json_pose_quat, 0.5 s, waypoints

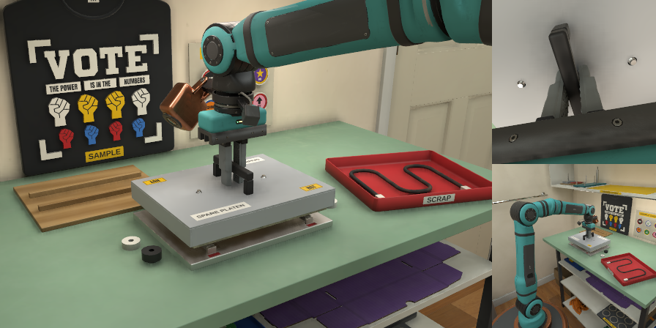R 679 110 89, 0 0 -100, 0 100 0, 14. Camera -69 590 432, 78 -53 -34, -56 -83 2
{"arm": {"position": [0.679, 0.110, 0.089], "rotation": [0.000, 0.001, -1.000, 0.001], "gripper": 0.014}}

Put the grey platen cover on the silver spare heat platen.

{"arm": {"position": [0.679, 0.109, 0.063], "gripper": 0.000}}
